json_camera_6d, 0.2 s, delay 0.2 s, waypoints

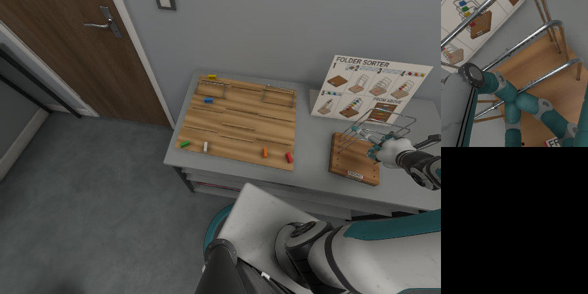R 603 -8 684, 24 -29 92, -24 90 35, 2, tips 0 -9 133, 107 -35 134, 6 6 133, -7 6 133, -108 -35 134. Base. Camera 765, 0 -43 -90
{"arm": {"position": [0.603, -0.008, 0.684], "rotation": [0.939, 0.310, -0.147, -0.243, 0.904, 0.352], "gripper": 0.002, "thumb": [0.000, -0.009, 0.133], "index": [0.107, -0.035, 0.134], "middle": [0.006, 0.006, 0.133], "ring": [-0.007, 0.006, 0.133], "little": [-0.108, -0.035, 0.134]}, "base": [0.000, 0.000, 0.000]}

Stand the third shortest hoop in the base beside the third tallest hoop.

{"arm": {"position": [0.603, -0.008, 0.685], "rotation": [0.939, 0.313, -0.141, -0.251, 0.906, 0.341], "gripper": 0.004, "thumb": [0.000, -0.010, 0.133], "index": [0.107, -0.035, 0.134], "middle": [0.005, 0.006, 0.132], "ring": [-0.006, 0.006, 0.133], "little": [-0.110, -0.035, 0.133]}, "base": [-0.001, -0.001, 0.000]}
